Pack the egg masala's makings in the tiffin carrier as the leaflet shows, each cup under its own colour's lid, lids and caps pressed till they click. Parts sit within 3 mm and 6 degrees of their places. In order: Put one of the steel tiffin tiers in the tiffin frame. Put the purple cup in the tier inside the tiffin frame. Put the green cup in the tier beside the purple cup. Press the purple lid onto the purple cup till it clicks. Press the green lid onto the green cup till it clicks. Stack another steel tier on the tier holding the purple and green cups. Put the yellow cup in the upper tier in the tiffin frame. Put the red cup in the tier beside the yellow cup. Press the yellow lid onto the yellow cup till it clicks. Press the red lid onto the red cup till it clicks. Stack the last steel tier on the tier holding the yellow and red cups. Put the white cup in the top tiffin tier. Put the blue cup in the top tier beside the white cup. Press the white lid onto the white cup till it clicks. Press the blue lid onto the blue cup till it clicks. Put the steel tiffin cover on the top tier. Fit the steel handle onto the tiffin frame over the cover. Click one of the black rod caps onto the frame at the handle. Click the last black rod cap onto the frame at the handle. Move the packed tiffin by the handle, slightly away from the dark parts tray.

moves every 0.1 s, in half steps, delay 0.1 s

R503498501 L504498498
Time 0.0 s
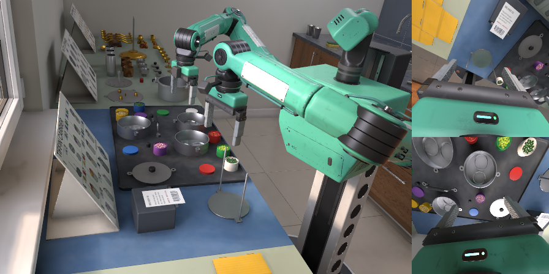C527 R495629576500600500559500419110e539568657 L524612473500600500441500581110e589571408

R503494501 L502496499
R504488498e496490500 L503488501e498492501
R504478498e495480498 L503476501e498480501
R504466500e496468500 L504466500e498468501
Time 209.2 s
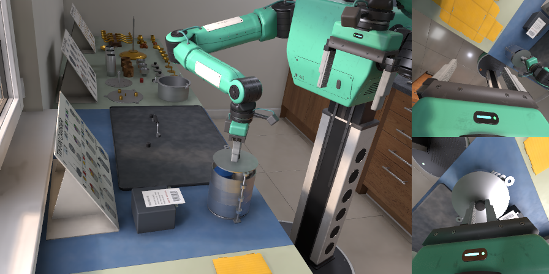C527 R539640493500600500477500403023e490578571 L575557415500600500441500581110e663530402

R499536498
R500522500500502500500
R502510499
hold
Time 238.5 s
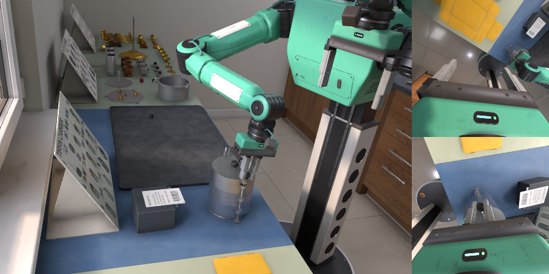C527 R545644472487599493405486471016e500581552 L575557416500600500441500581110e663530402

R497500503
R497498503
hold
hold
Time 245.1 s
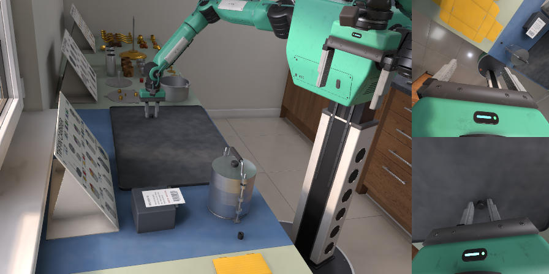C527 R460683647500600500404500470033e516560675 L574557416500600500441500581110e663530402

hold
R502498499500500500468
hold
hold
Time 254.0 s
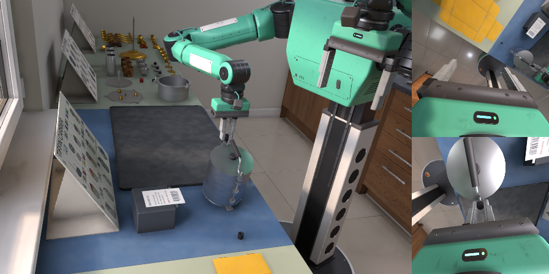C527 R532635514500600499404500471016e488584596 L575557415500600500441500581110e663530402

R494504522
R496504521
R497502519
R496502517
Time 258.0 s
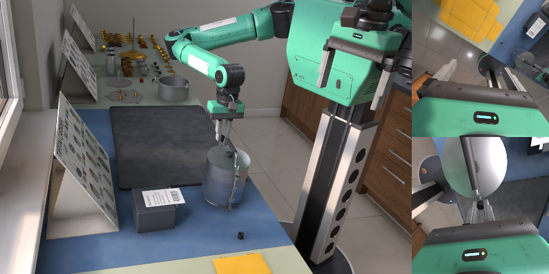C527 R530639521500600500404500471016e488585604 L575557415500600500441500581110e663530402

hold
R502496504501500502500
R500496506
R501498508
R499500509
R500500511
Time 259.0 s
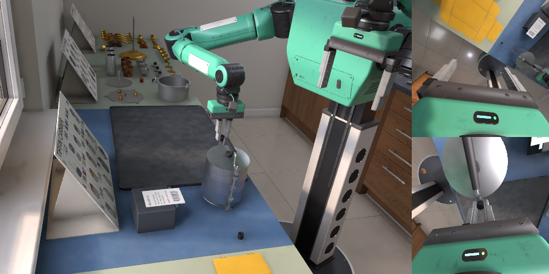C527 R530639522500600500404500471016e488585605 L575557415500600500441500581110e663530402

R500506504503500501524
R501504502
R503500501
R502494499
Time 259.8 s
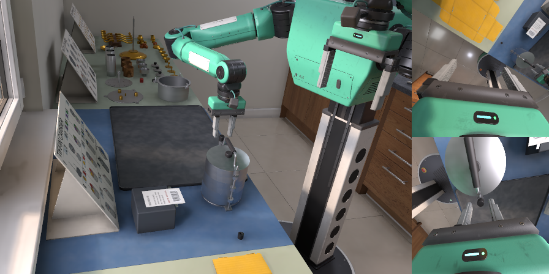C527 R530635522499600501404499471040e487583603 L575557415500600500441500581110e663530402

R475416534500504500500
R456430560500510500500
R440452579499512498500
R434472591502510499500
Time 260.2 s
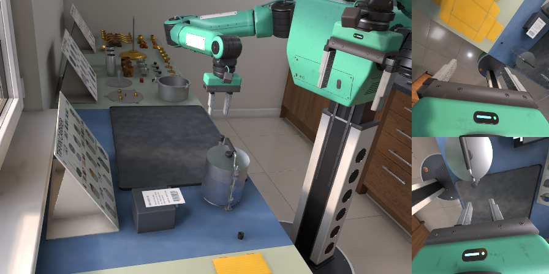C527 R524619530499600501403499475040e485574611 L575557415500600500441500581110e663530402

R431482594502510499500
R432482592500512500500
R431482590500512500500e538462610
R430482590501512502500e542460606
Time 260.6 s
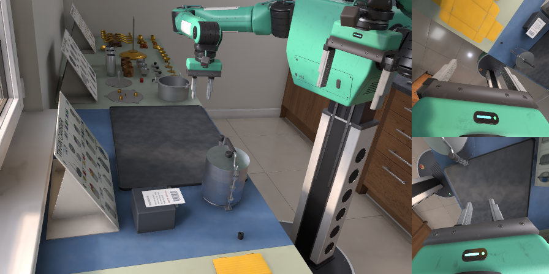C527 R509615549500600501401500484040e490568637 L575557416500600500441500581110e663530402

R432482592501512502500
R432482592501512502500
R436482586500510500500
R443484576500510500500
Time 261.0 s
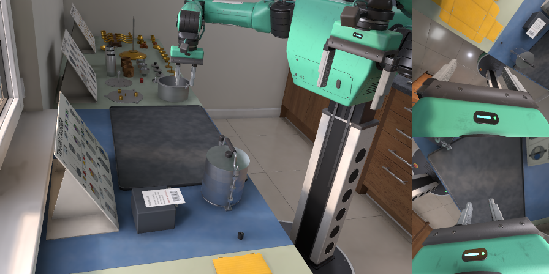C527 R494611568500600501400500492040e500560658 L575557416500600500441500581110e663530402

R458486559
R474490537501504502500
R488494518
hold
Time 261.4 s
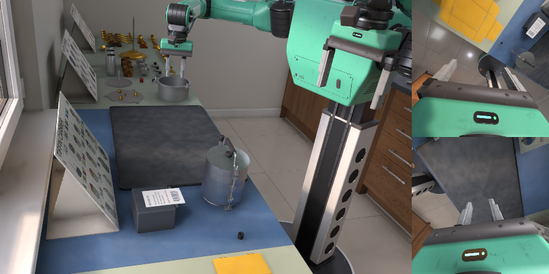C527 R486609579500600500400500497040e508556668 L575557416500600500441500581110e663530402

hold
hold
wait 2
R504498498
hold
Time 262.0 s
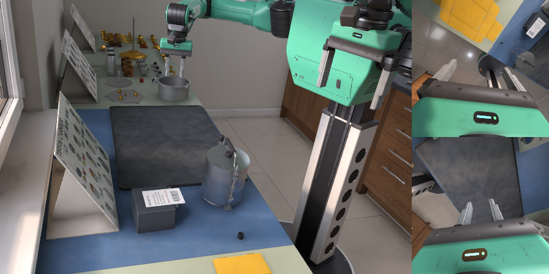C527 R486609579499600501400499497040e509556669 L575557416500600500441500581110e663530402

hold
hold
L497524512499500503460
L490550524496500506460
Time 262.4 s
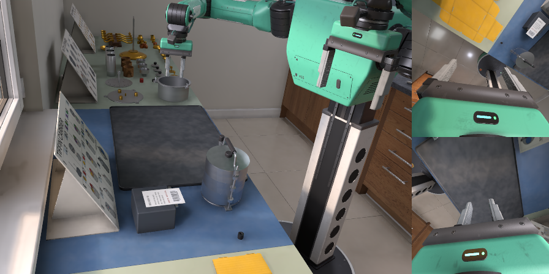C527 R486609579499600501400499497040e508556669 L575557416500600500441500581110e663530402

L487564527494500507460
L487564527494500507460
L486566530496500506470
L485568530496500506500e494516496
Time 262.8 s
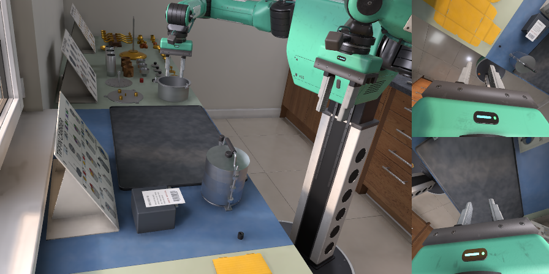C527 R486609579499600501400499497040e508556669 L571571421495600496441501581032e663534402

L485572532495500509500
L484576533495500509500
L484580533495500509500
L482580534493500509500
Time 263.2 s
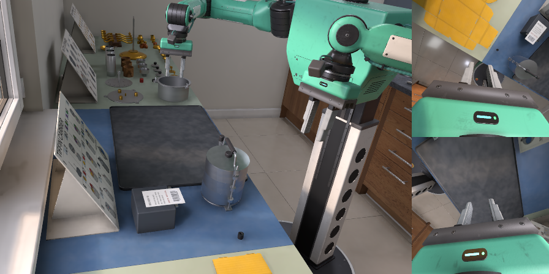C527 R486609579499600501400499497040e508556669 L567587428490599492441500581032e661539401

L483584537493500509500
L481584538493500509500
L481588538493500509500e465530500
Re496498495 L481590538493500509500
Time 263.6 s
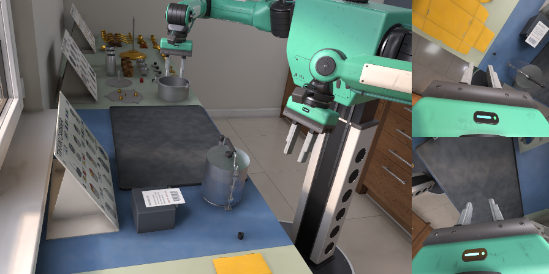C527 R486609579499600501400499497040e508556669 L563605436483598487441500580032e656546400

L480590539493500509500
L480588539493500509500
L483592537493500509500
L482590536493500509500
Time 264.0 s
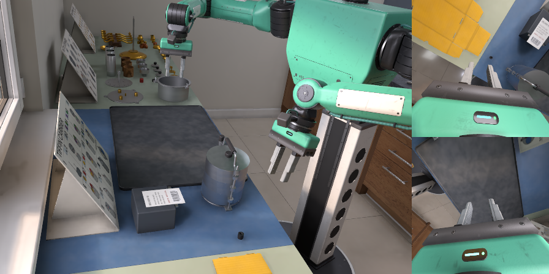C527 R486609579499600501400499497040e508555669 L558625444477596482441501580032e646553400

L484586533495502509500
L485582532495502509500
L487582531495500509500
L486578530495500509500
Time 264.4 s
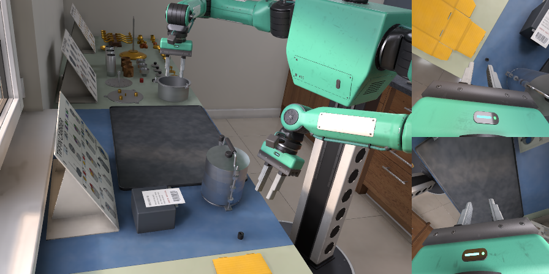C527 R486609579499600501400499497040e508555669 L554643451471593479441500581032e637564403

L487576525494500507500
L490574522496500506500
L492570516498500505500
L497570512498500505500
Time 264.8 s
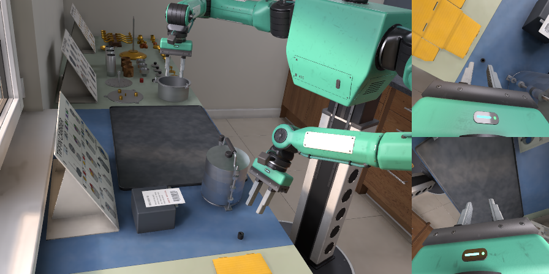C527 R486609579499600501400499497040e508555669 L551660457467591476441500581032e630576406

L500568506
L503562501
L502538499
hold
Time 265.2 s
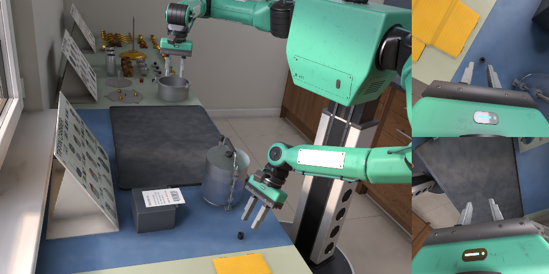C527 R486609579499600501400499497040e508555669 L551674458466591475441500581032e628585410

hold
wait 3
L501498497
hold
hold
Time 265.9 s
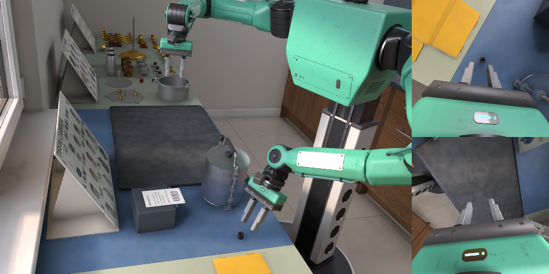C527 R486609579499600501400499497040e508555669 L550674458466591475441500581032e628586410

hold
L497508503
L492520506
L490528502
L491528495
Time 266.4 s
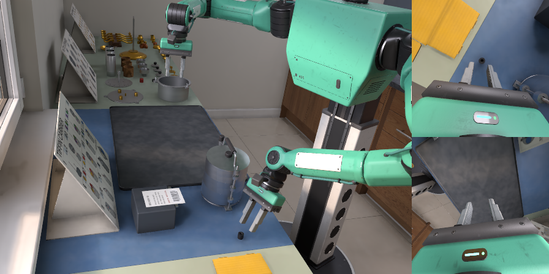C527 R486609579499600501400499497040e508555669 L549676458466591475441500581032e627587411

L492528492
R504498498 L493524494
L496514495
hold
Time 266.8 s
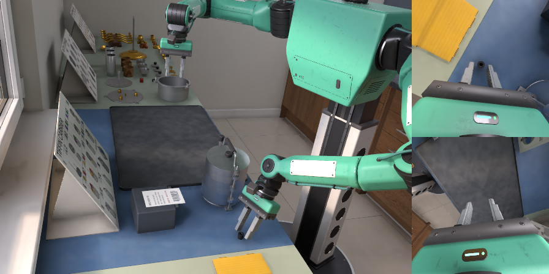C527 R486609579499600501400499497040e508555669 L547683457466591475441500581032e625590413

hold
hold
L503498501500500500468
hold
hold
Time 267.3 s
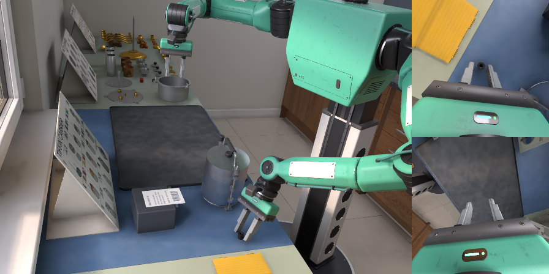C527 R486609579499600501400499497040e508555669 L547683457466591475441500581023e625590413

hold
L502482499
L504454500502500499500
L505444502506500493500
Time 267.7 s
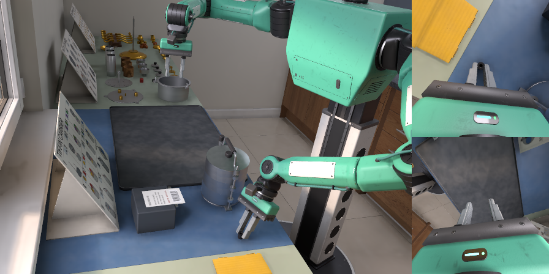C527 R486609579499600501400499497040e508555669 L547682457466591475441500581015e625590413

L508458503509500485500
L510474502513500479500
L510482504517500478500
L510486504519500477500
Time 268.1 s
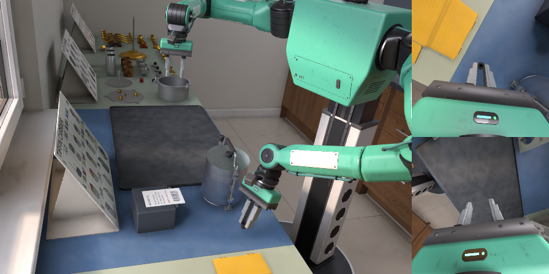C527 R486609579499600501400499497040e508555669 L548673458474595481441501581015e625583410

L512490503519500477500
L513492505518500475500
L513492505520500474500
L513492505520500474500
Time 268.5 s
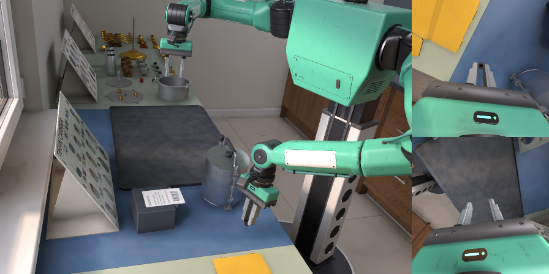C527 R486609579499600501400499497040e508555669 L550671458492599494441500581015e623579410

L513494505521500474500
L514496507521500472500
L513494505521500472500
L515496505520500470500
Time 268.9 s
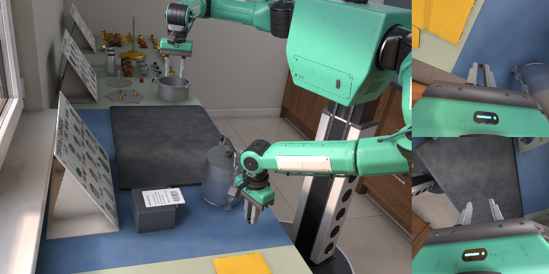C527 R486609579499600501400499497040e508555669 L552670460512599509441500581015e620579411

L516496506522500469500e472508516
L514498507522500471500
L513498505522500471500
L515500505522500471500
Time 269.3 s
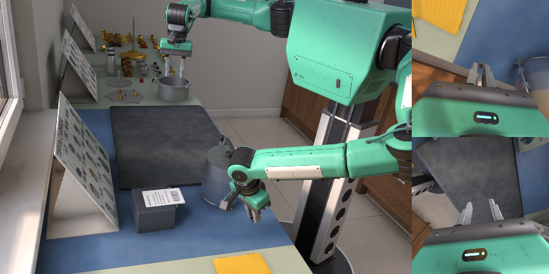C527 R486609579499600501400499497040e508555669 L555670461533591524441500581015e615581414

L513500505521500472500
L513500505519500473500
L511500506520500474500
L510502504520500474500
